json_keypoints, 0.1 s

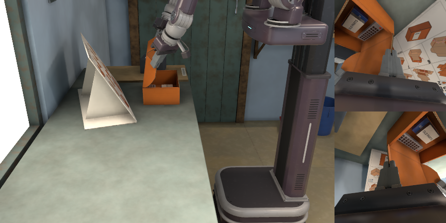R 542 -84 188, 44 35 -83, -73 67 -10, 2. L 537 201 188, 44 -35 -83, 72 69 9, 2. Base. Camera 496 1470 574, 0 -91 -42, -100 1 -1
{"right": {"points": [489.6, -126.3, 287.7, 550.1, -91.6, 189.5, 534.1, -76.9, 187.3]}, "left": {"points": [484.4, 243.2, 287.0, 545.1, 208.5, 188.9, 529.4, 193.6, 186.9]}, "base": [0.0, 0.0, 0.000]}

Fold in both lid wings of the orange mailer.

{"right": {"points": [469.1, -102.4, 278.8, 535.4, -78.4, 181.2, 524.0, -62.1, 179.5]}, "left": {"points": [464.5, 218.6, 278.1, 531.3, 194.1, 180.9, 520.3, 177.5, 179.6]}, "base": [-0.2, 0.0, 0.000]}
